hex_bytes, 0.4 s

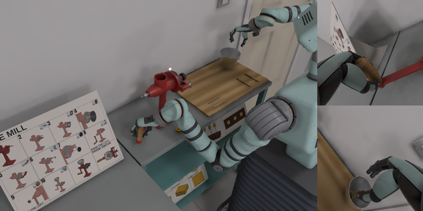R 396 746 1314, -7 99 9, -75 -11 66, 44, tips 12 11 104, 20 68 105, 5 67 105. L -72 886 816, -26 97 -2, 96 26 6, 18, tips 12 -24 104, 20 -55 105, 5 -53 105. Base. Camera 1779, 0 67 75, 100 0 0

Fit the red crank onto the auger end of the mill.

7F28445E380080080074E8008008008008008008008008007FC76B5ED800800800F718077E67F380180F7FE8038087F3800800800
